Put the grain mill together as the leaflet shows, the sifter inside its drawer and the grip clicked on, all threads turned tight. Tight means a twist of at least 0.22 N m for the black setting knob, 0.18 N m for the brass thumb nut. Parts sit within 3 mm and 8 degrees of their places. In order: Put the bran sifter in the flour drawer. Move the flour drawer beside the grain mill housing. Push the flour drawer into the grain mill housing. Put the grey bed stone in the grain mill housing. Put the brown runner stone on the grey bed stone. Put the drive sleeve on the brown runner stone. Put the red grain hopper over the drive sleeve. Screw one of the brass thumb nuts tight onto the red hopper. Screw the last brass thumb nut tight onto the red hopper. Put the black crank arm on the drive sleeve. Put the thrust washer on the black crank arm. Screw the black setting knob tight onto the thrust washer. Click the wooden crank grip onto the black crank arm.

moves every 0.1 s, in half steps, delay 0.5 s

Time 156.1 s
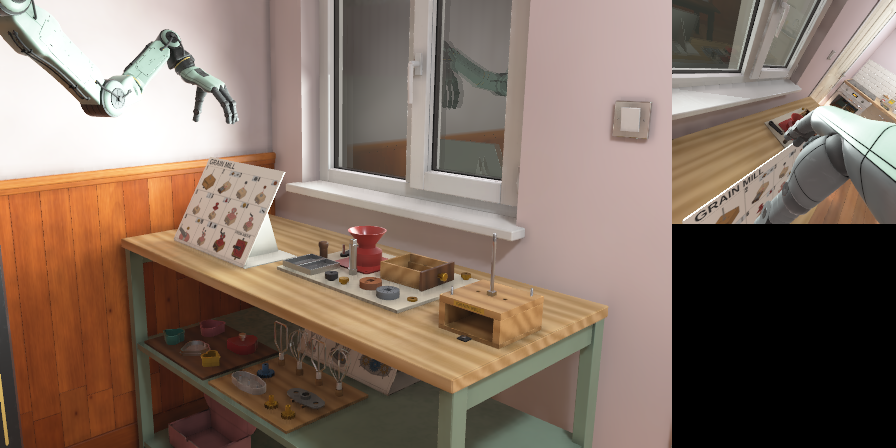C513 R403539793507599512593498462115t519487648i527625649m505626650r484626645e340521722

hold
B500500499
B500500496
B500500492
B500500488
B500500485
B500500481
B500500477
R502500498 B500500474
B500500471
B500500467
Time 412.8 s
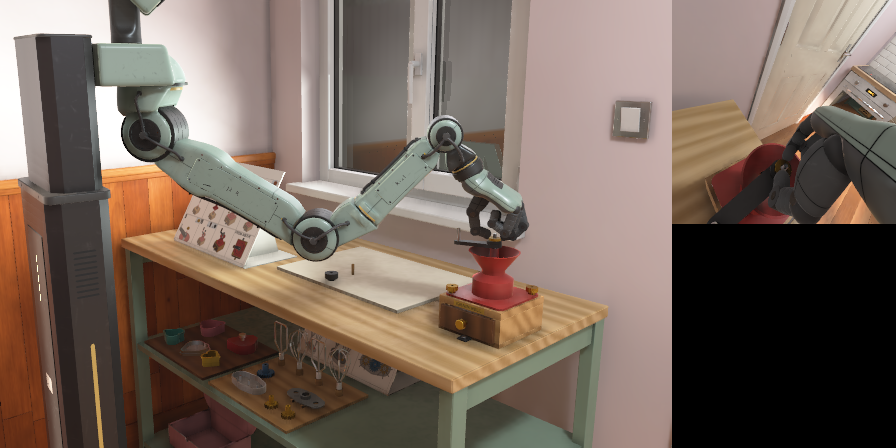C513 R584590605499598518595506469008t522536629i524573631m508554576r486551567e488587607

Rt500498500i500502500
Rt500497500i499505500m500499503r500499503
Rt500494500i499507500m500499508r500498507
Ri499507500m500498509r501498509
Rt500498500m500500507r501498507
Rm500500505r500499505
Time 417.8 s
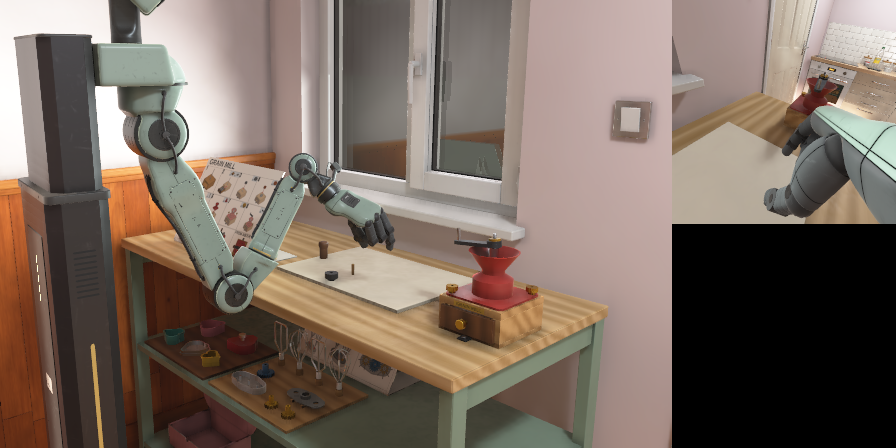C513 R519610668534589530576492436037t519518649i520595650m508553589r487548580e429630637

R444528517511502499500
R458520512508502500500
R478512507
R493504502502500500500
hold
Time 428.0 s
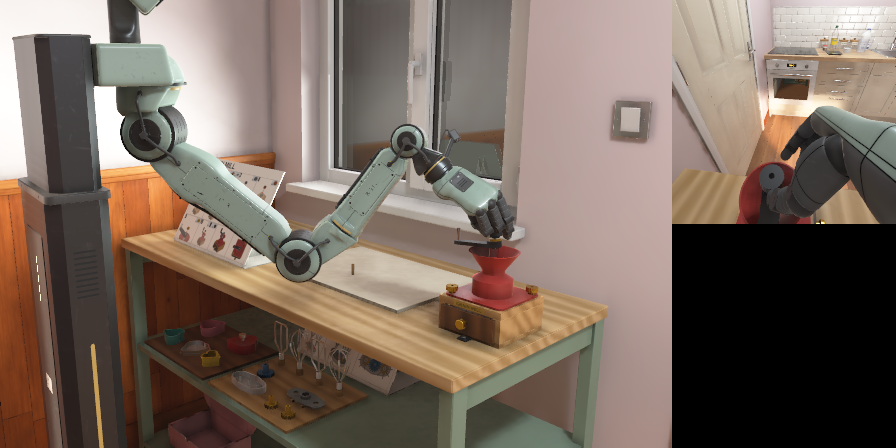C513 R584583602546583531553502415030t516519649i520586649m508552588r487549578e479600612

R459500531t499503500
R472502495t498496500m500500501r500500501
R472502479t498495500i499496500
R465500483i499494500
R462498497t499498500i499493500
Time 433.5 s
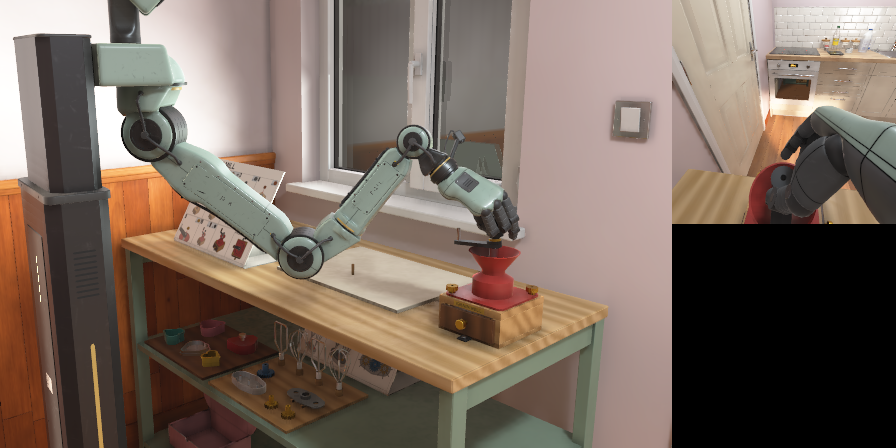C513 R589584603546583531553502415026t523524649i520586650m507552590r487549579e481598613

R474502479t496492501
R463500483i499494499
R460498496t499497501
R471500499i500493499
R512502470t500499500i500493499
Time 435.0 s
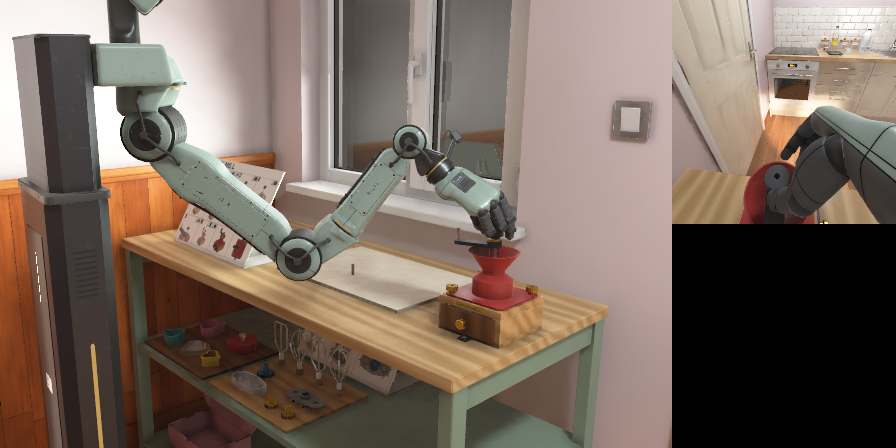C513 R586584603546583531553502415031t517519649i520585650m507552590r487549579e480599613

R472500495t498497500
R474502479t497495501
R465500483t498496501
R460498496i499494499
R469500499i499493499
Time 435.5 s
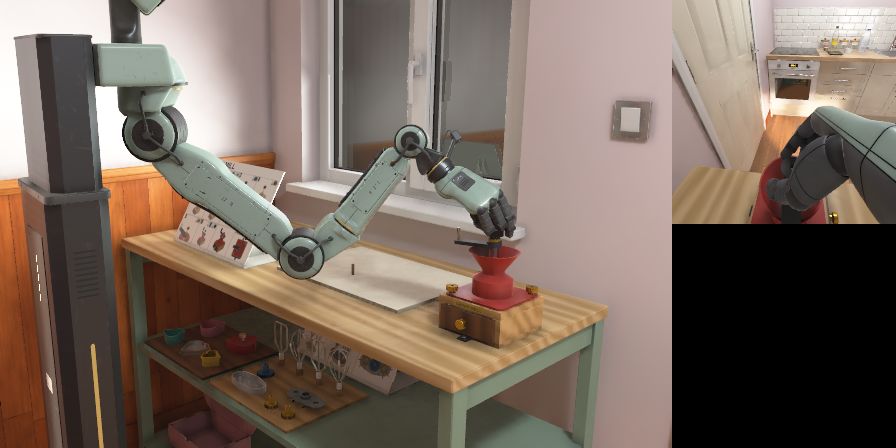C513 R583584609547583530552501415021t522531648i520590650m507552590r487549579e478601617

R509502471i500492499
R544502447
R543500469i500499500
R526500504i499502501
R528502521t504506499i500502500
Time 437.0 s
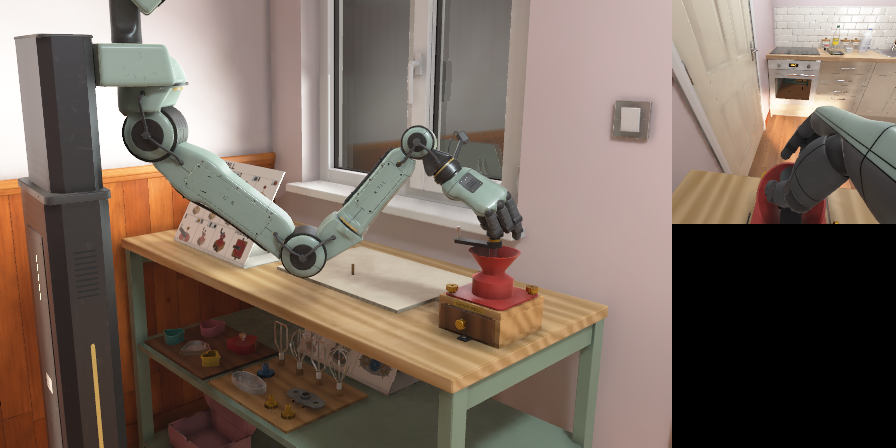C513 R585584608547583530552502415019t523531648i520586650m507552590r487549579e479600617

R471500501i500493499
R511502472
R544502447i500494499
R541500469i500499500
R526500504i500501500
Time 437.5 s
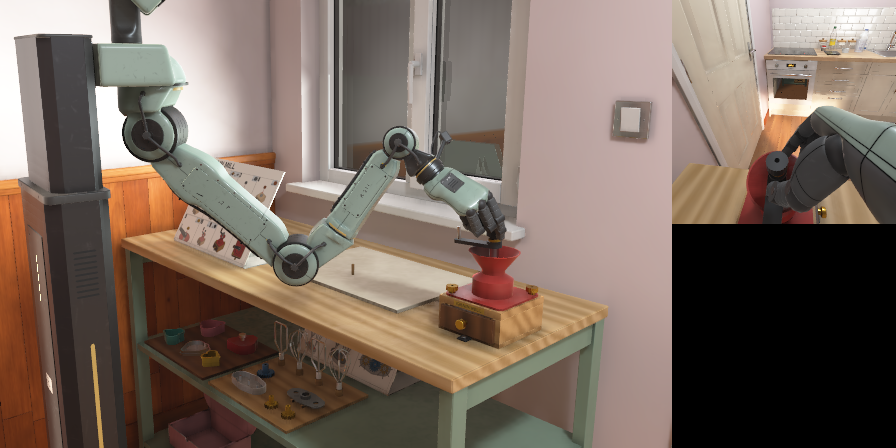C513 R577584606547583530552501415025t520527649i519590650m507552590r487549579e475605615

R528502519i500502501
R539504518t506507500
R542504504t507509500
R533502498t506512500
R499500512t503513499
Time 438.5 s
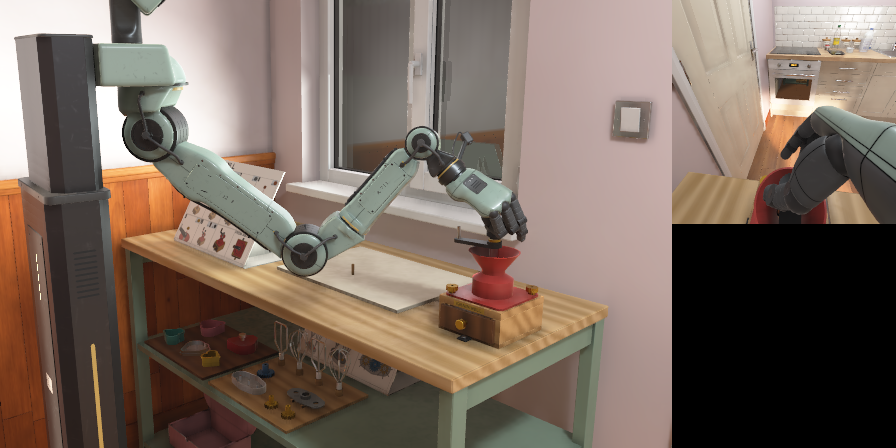C513 R589584604546583530552502415023t523527649i520587650m507552589r487549579e481598614

Rt497497500
hold
R499500504
R499500514t500499500
R493500519
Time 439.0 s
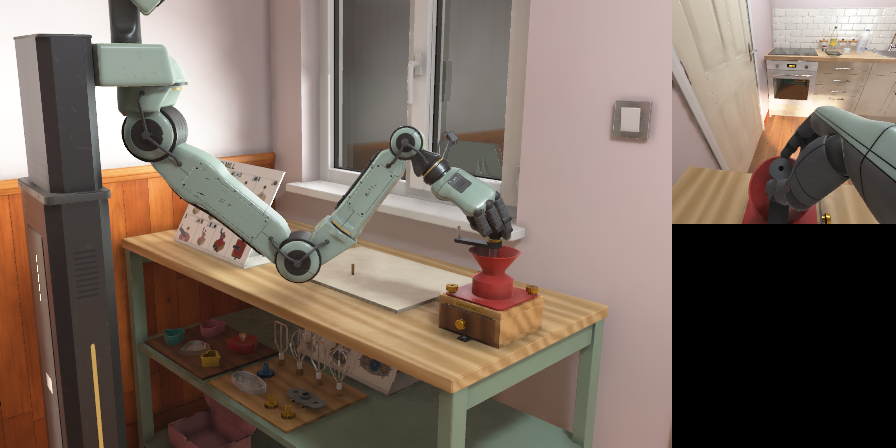C513 R582584605547583530552501415022t520528649i520587650m507552589r487549579e478602614

R482498508
R472500497
R463500499i499494499
R470500497
R507500471i500492498
R542500449i500494499
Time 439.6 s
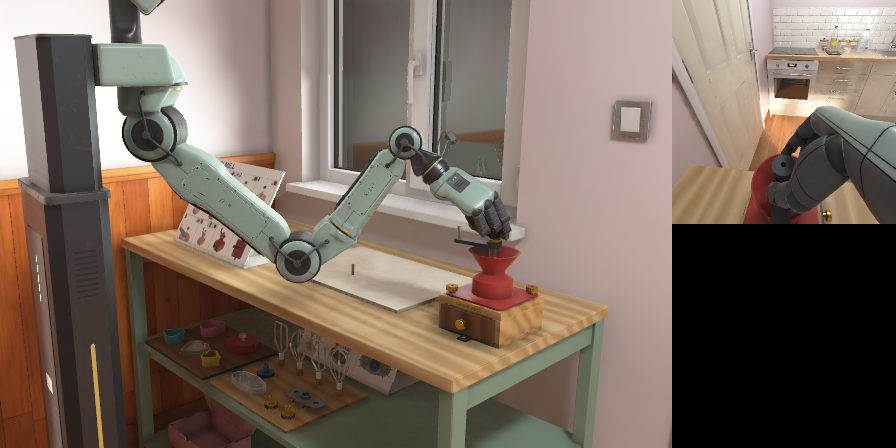C513 R581584607547583530552501415025t519526649i520590651m507552590r487549579e477603616

R543500469i500499500
R528500503i500501501
R528502519t503506499
R537504517t506508500
R542504504t507510500
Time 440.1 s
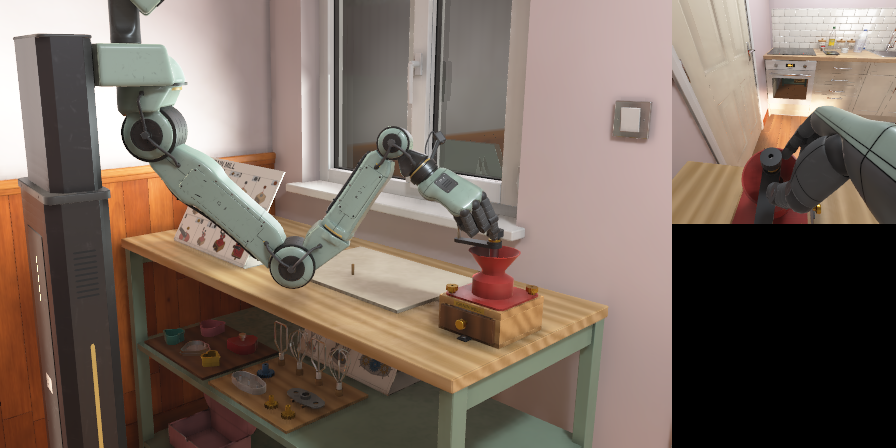C513 R578584602547583530552501415023t519526649i520585649m507552589r487549579e477603612

R531502501t506512499
R489500528t503513499
R456498551
R459498531t499502500
R474500496t498496500
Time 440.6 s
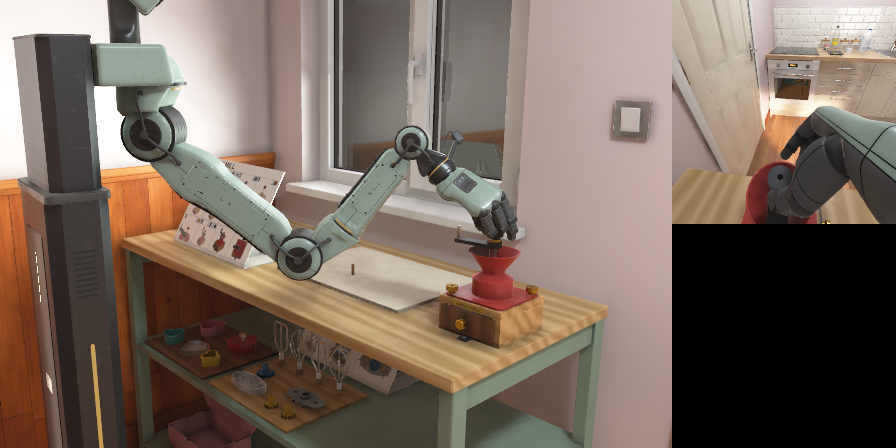C513 R587584603546583531553502415031t518519649i520586650m507552589r487549579e481598613

R473502477t497495500i499496499
R464500481
R461498499i499494498
R471498501i500493498
R509502471
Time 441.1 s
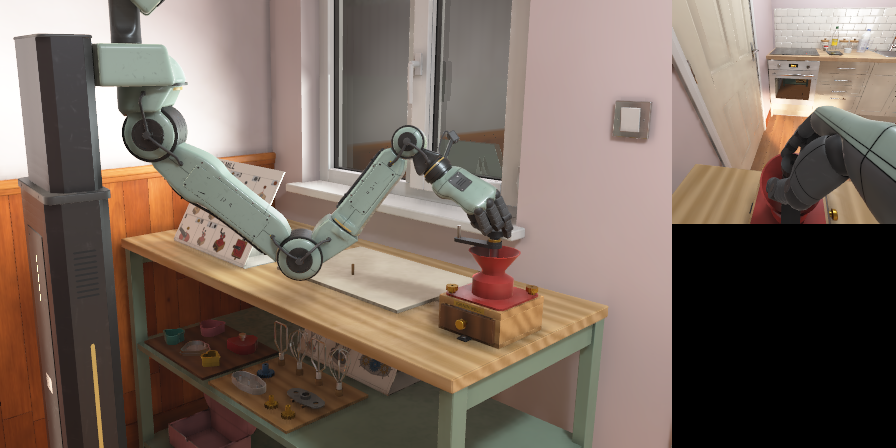C513 R583584610547583530552501415021t522531648i520590651m507552590r487549579e478602616

R544502447i500494499
R543500467i500499500
R526500504i500501501
R528502521i500502501
R539504518t506507500
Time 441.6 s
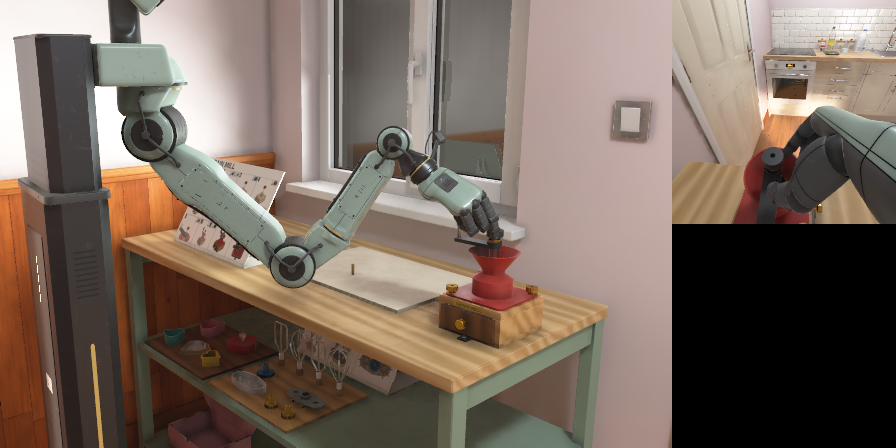C513 R577584604547583530552501415023t519526648i520585649m507552589r487549579e475605614

R542504504t507509500
R531502500t506512500
R489500528t503512499
R456498551t501511499
R457498531t499503499
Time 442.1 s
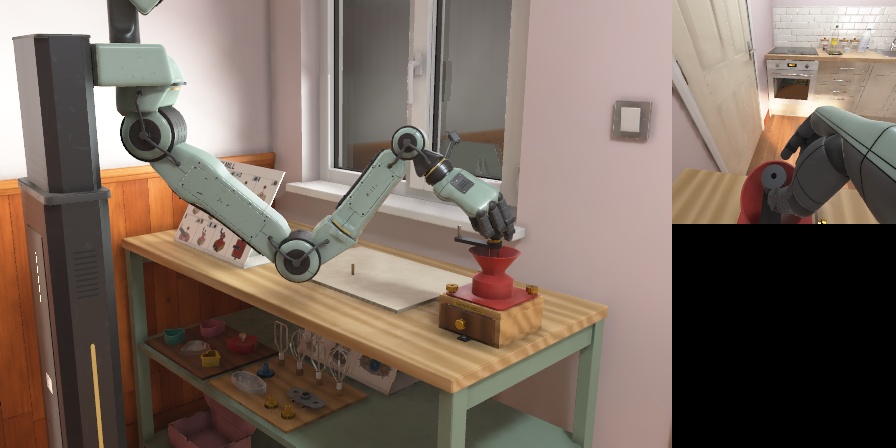C513 R585584603546583531553502415031t515519649i520586650m507552589r487549579e480600613

R472500495t497496500
R474502479
R465500483i499494499
R460498496t499498500
R471500499i499493499
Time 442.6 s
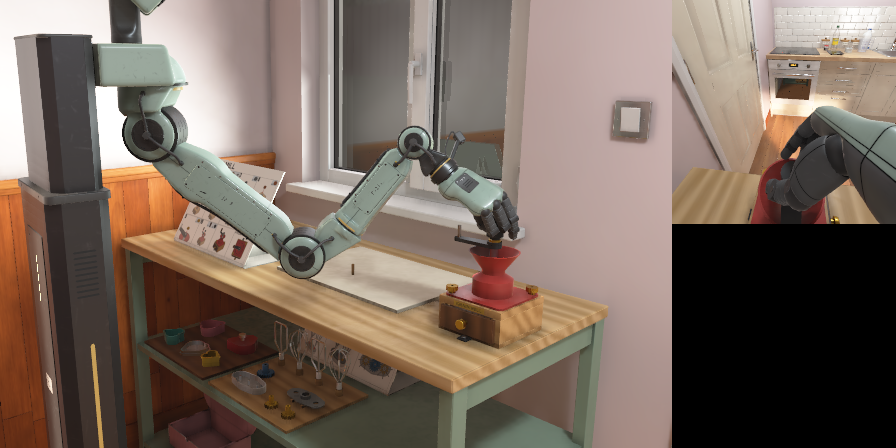C513 R584584610547583530552501415019t522532648i520587650m507552589r487549579e478602617

R509500471i500492499
R542500447i500493499
R543500467i500498500
R528502505i500502500
R528502521
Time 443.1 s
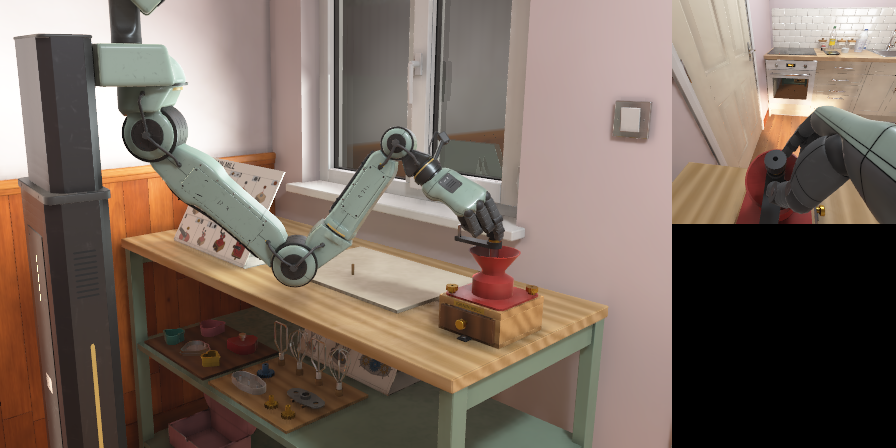C513 R575584606547583530552501415024t519527648i519588650m507552589r487549579e475605615

R538504520t506507500
R542504504t507509500
R532502496499498498500t507512500
R500500510499484498500t503512499
R472498522500470498500t501511499
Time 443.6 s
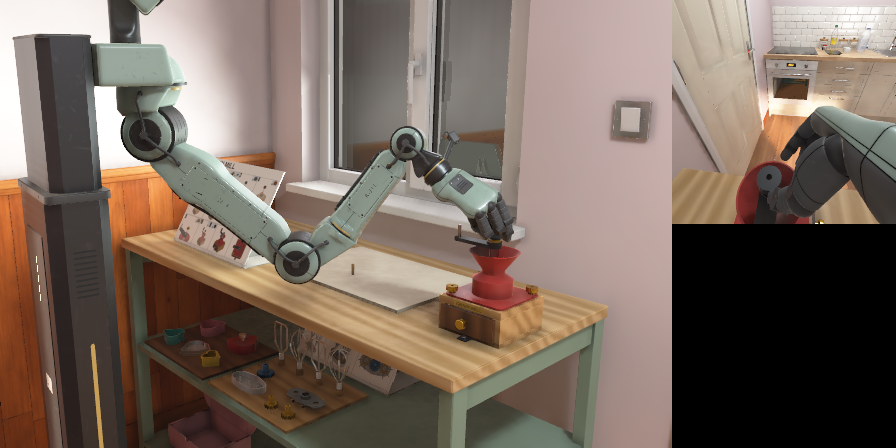C513 R583584601546583531553502415029t514520648i520585650m507552589r487549579e479600612

R467498508500462500500t499507499
R476500490500460500500t498502500
R487500486502462500500t497500500
R495500488502466500500t497500500
R498500493500478500500t496500499
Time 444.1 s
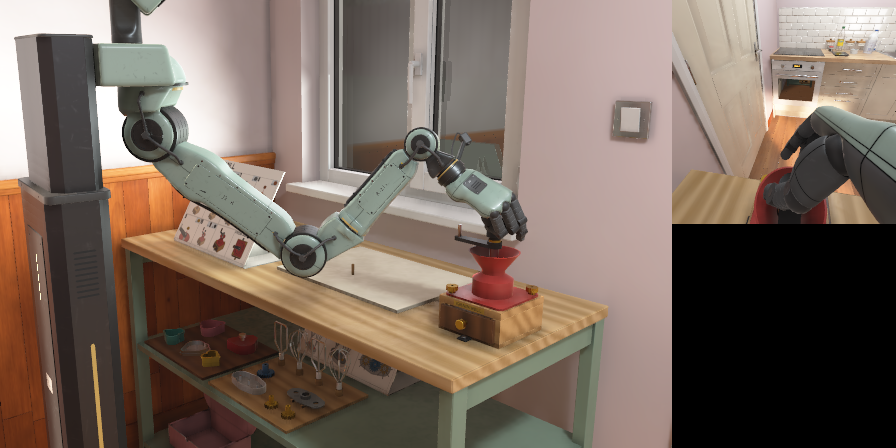C513 R587584606543583536562501422020t523530648i520586649m507552590r487549579e479600612

Rt497499499
hold
Rt499499500
Rt500501501
Rt501503501i500497501
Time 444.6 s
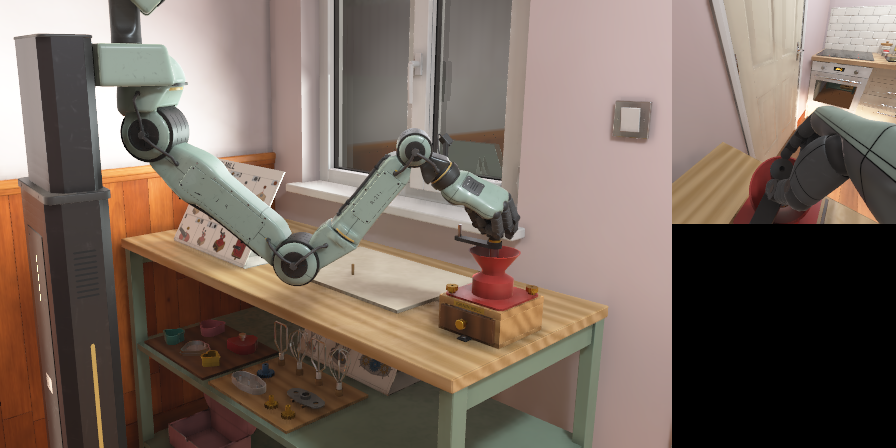C513 R583584604530583547583501445021t521529649i520586649m507552590r487549579e478600603

Rt501504500
Rt501500500i500496500
Ri500494500
Ri500494500
Ri500494500
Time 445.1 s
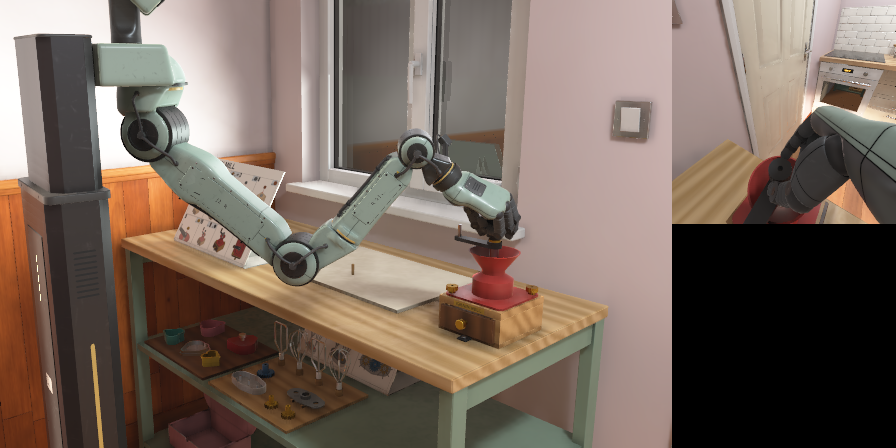C513 R583584604530583547583501445020t519529649i520585650m507552590r487549579e478600603

Rt501508499i501493498m500500499
Rt502520495i503483494m501500497r500500497
Rt503529491i505474490m501500496
Rt502529491i504473490m500500496r500500496
Rt502529491i504472490m500500496r500500497
Rm500500496r500500497
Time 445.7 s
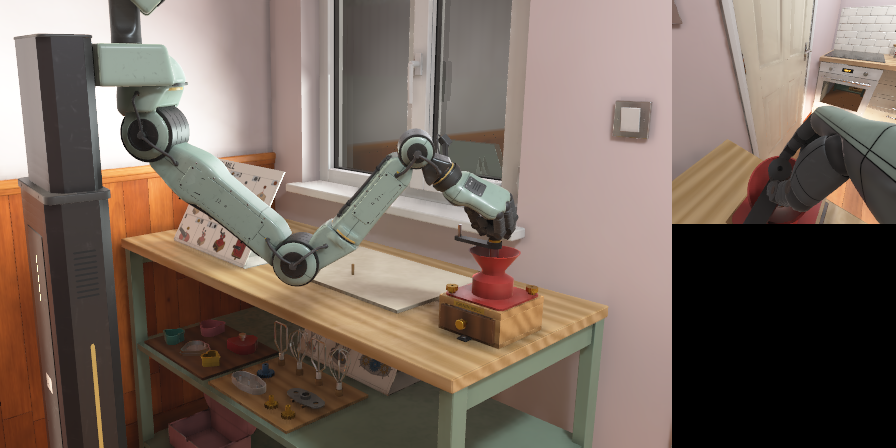C513 R583584604530583547583501445018t520529649i520579651m507552589r487549579e478600603

Rm500500496r500500497
R500500500500504500500m500500496r500501497
R497500503500526500500
R497500505500548500500m500500497r500501497
R496500507500560500500
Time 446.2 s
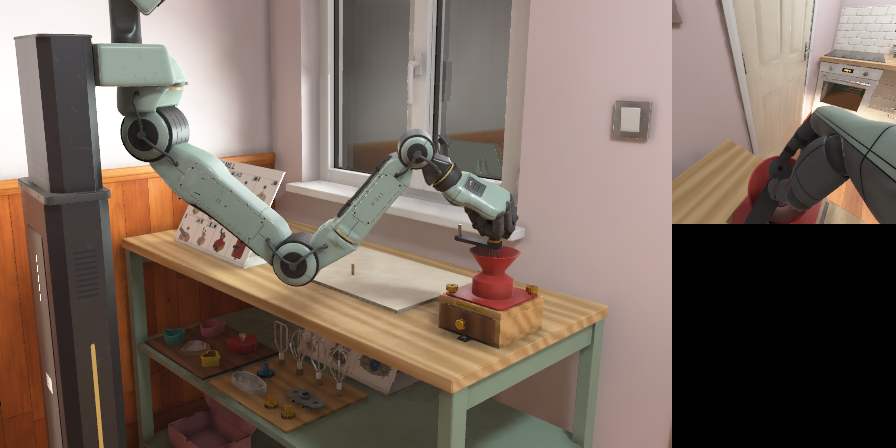C513 R583585604530583547583501445015t519531648i520579650m508553583r487549574e478600603

R496500507500566500500t505529491m500501497r500501497
R498500508498570500500
R498500508498566500500
R500500506498542500500
R501500502t509528492r500501500
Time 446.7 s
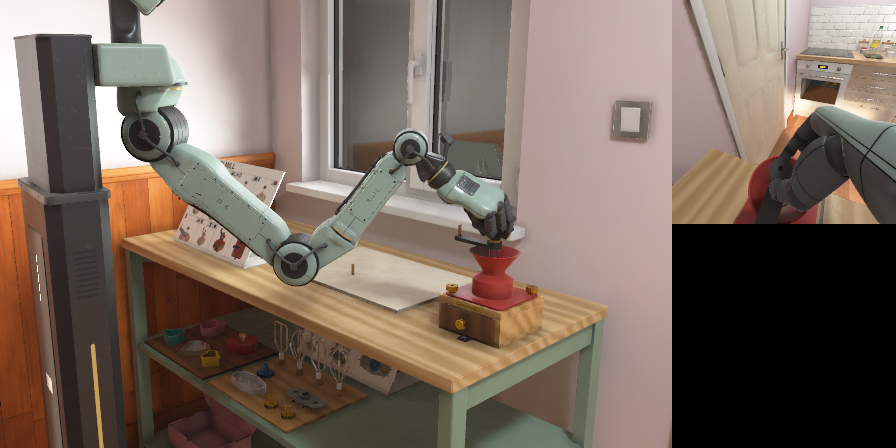C513 R582584605545583534558502419015t517532648i520579650m508553578r487550569e478602611

hold
hold
Rt508521495i504478493
Rt502507499i501492499
Rt500499500i499500500
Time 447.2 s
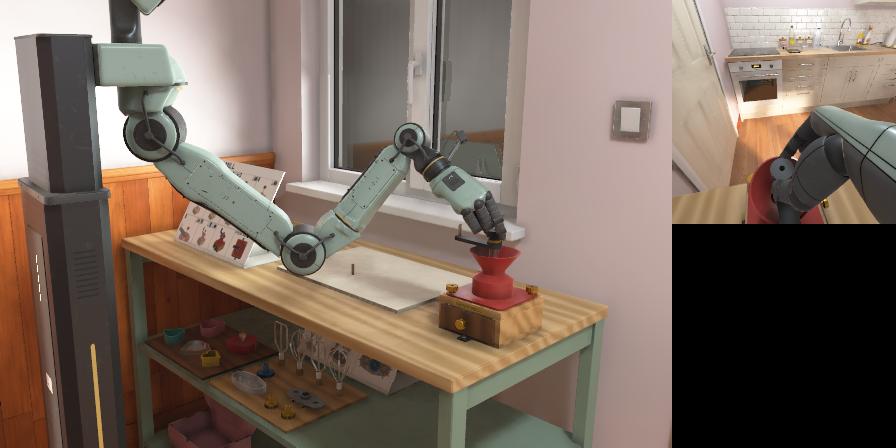C513 R582584605555582515524502403014t515533648i520579650m508554576r487551568e480600622

Ri499500500
Rt501499500i500500499
Rt501500500i500501500
Rt501498500i500503500
Rt502494500i499507499m500499504r500498503
Rt504494500i500505499m500498508r500499506
Rt504497501i500503500m500498509r500499506
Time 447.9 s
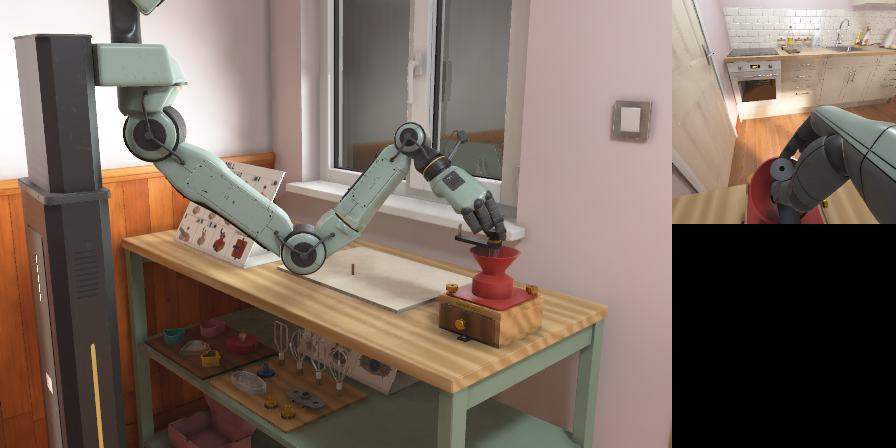C513 R583584605554583515524501403018t514530648i520581651m508554576r487552568e480600622

Rm500500508r500499507
Rm500501505r500499506
Rm499501503r500499504
Rt500501500m499501502r500499502
hold
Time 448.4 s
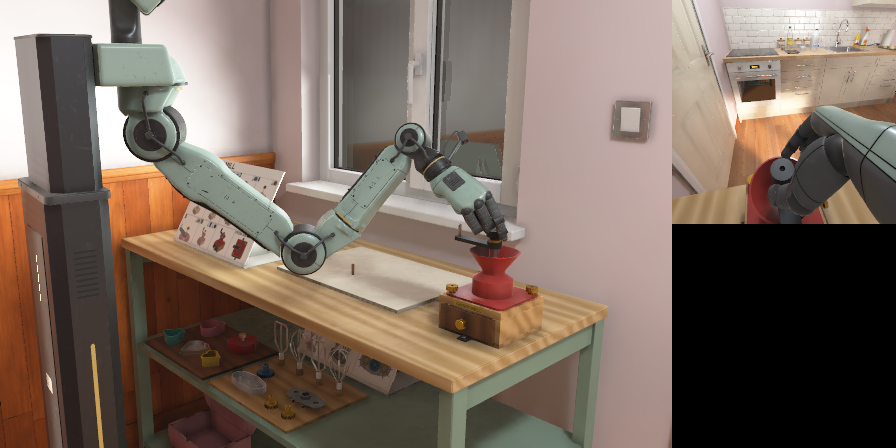C513 R583584605554583514524501403026t518524648i520587650m508551583r487550573e480600622

R500500500500496502500m500500501
R500500498500492502500
R501498496500478500500
R499498496500464498500
R500498494500448498500
R502500492500438500500
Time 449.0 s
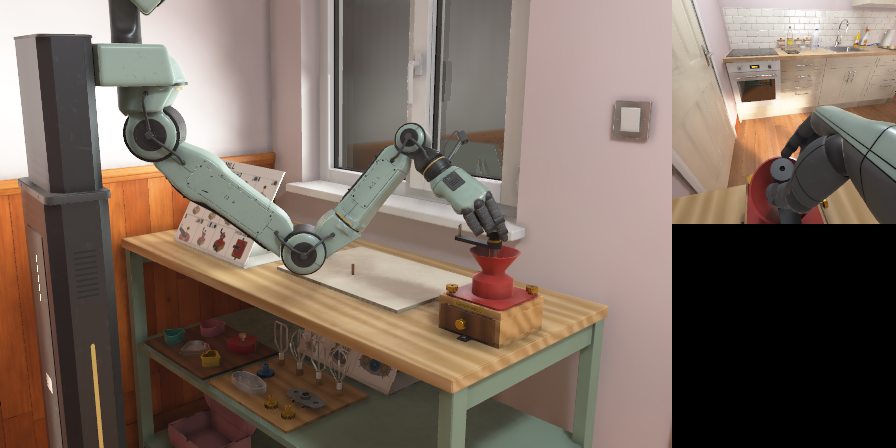C513 R583584605554583514524501403026t519525649i520588650m508553589r487548579e480600622

R504500491502436500500
R504500493502440500500
R501498494500456498500
R500498498500474498500
R500498500502488499500
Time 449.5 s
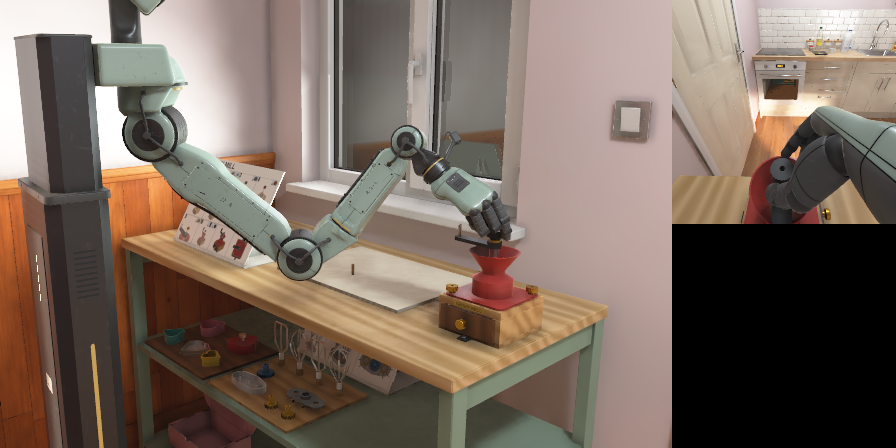C513 R583584605544583533559501419026t519525649i520588650m508552589r487548579e478602612

hold
hold
R500500500500500500500
Rt500503500i499498500
Rt500506500i500494500
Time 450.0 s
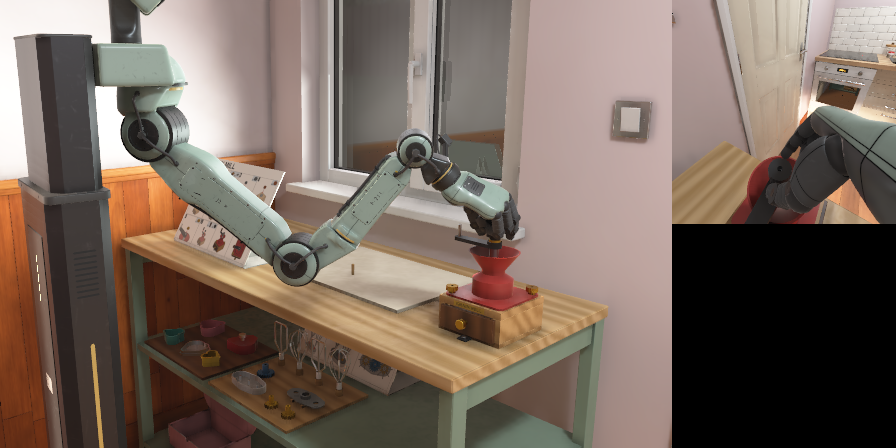C513 R583584605530583547583501445026t519525649i520588650m508552589r487548579e478600603

Rt500506500
R500502500t500505500i500494500
Rt500500499i500494500
Ri501494500
Rt501507498i501494498
Rt501520496i502485495m500500497r500501497
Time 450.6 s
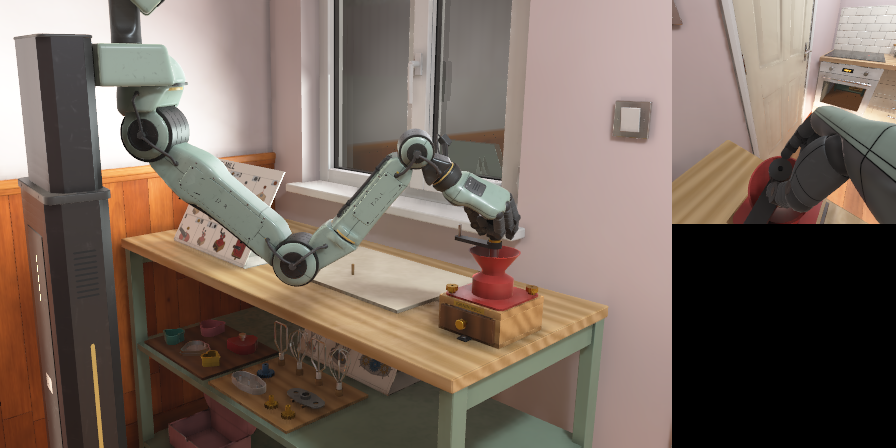C513 R583584605530583547583501445020t519529649i520585650m508552589r487548579e478600603

Rt503530492i504476492m500500496r500500496
Rt503532490i505473490
Rt503530490m500500496r500500497
R500498500i504472490m500500496r500500497
Rm500500496r500500497
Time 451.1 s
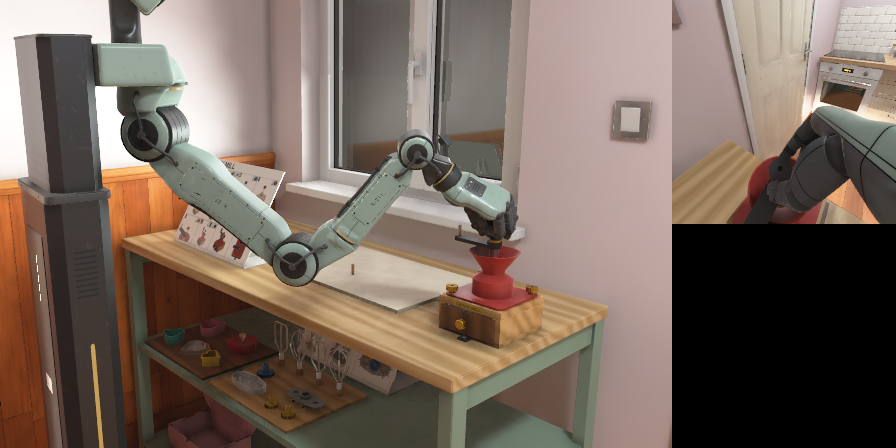C513 R583585604530583547583501445017t520529648i521579650m508552589r487548579e478600603

Rm500500496r500501497
R500498500500502500500m500500496r500501497
R500498502500522500500
R497500503500546500500m500501497r500501497
R496500507500560500500
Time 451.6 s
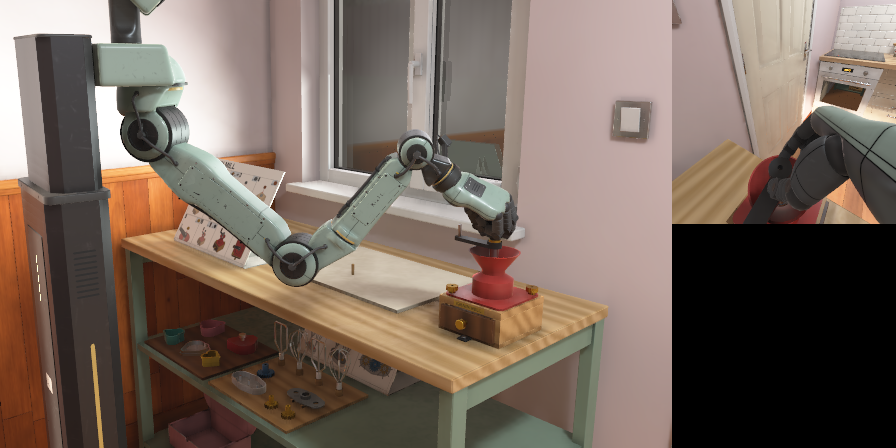C513 R583585605530583547583501445015t520532648i521579650m508552582r487549573e478600603

R496500507498568501500
R499500506498570501500t509528492m500501499r500502499
R499502506498568500500
R499502504498546500500t513528492
hold
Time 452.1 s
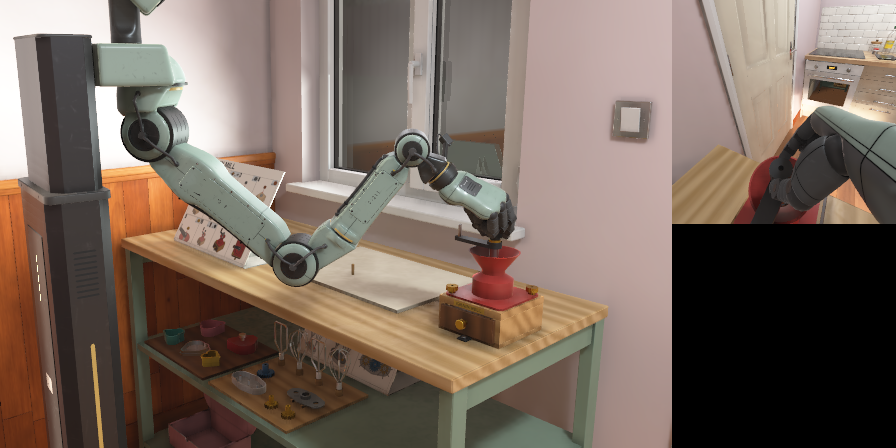C513 R582584605540583540569502427014t516533648i521580650m508553577r487550569e477602610

R500502498498506500500t515528492
hold
Rt513523494i502477492
Rt505509499i500491498
Rt500499500i500501500
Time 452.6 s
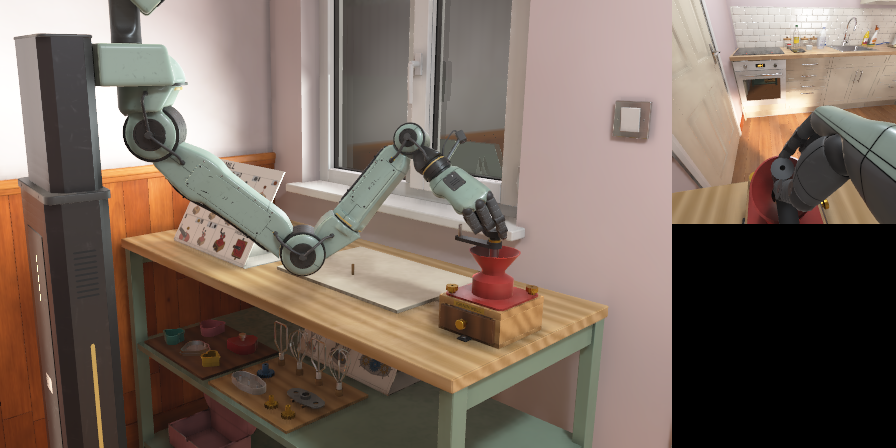C513 R583584606554583516525502403014t512534647i522580650m508554576r487552567e480600622

hold
Rt501500500i500501500
Rt501500500
Rt501499500i500502500
R502500500t503494500i499506499m500499503r500499503
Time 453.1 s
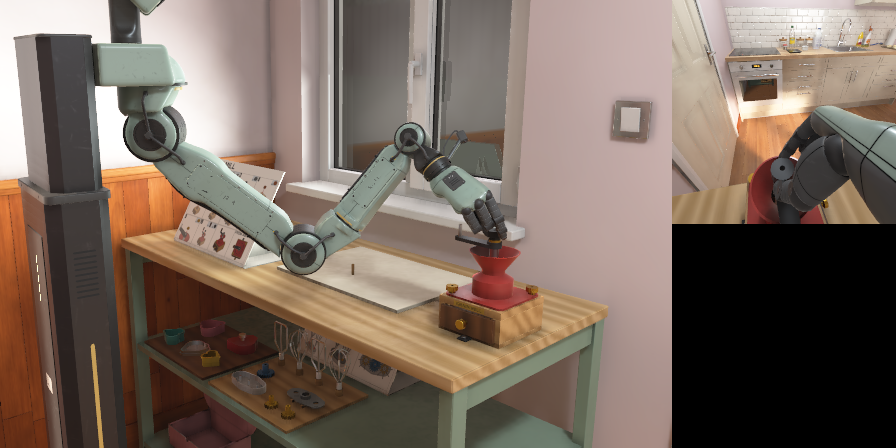C513 R582584605554583515525502403017t511531648i522581651m508554576r487552567e480600622

Rt506494500m500499507r500498506
Rt507495501i498503500m500500507r500499506
Rt505499501m500500507r500499506
Rm500499506r500499506
Rm500500503r500498505
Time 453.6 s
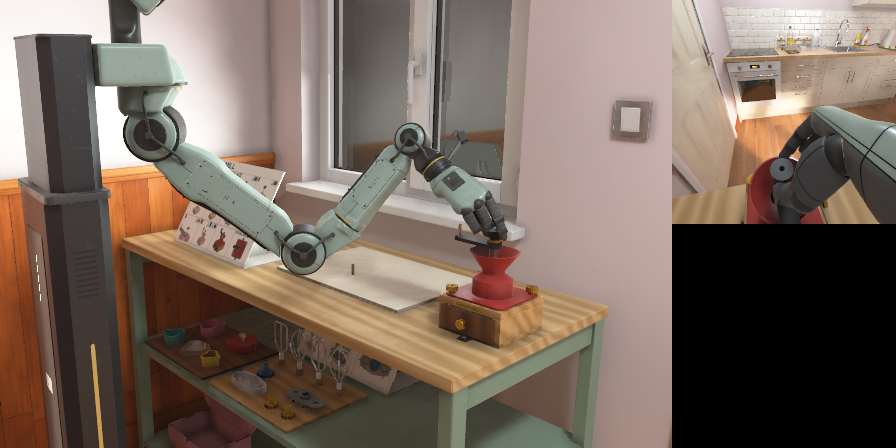C513 R583584605554583514524501403023t513527648i521586650m508554578r487551569e480600622

Rm500500503
hold
R498500500500498500500m500500502
R498500500500492500500
R500500498500480500500m500500501
